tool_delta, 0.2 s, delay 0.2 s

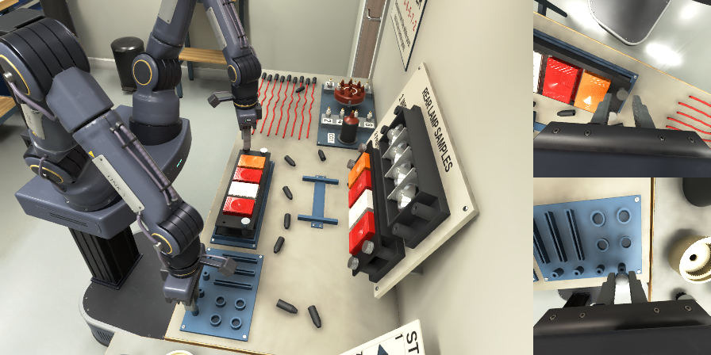R -139 709 408, 0 100 0, -15 0 -99, 21. L -47 670 905, 0 100 0, -17 0 98, 34. Base. Camera 773, 1 67 74, 100 -2 0

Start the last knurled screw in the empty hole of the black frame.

R502474451500500458479 L500501505501500423500 B500500500
